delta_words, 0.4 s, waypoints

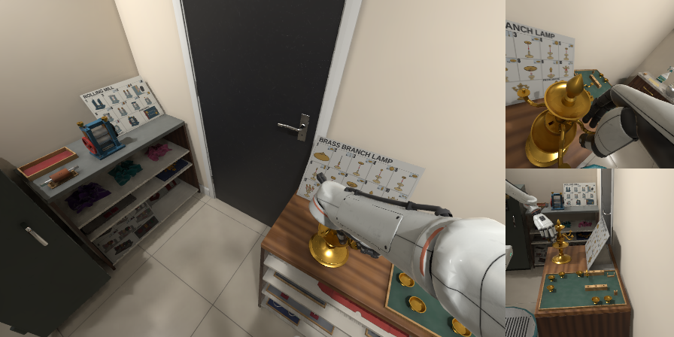R 306 616 361, 0 99 14, 100 -1 5, 23, tips 21 44 177, 33 88 178, 9 88 178, -14 57 92, -31 56 83. Base. Camera 1591, 0 67 75, 100 0 0

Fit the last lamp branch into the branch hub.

R right 36 up 41 near 10 ccw 4 close 4t500502500i501498500m500498500r500500501l501500502 B500500500
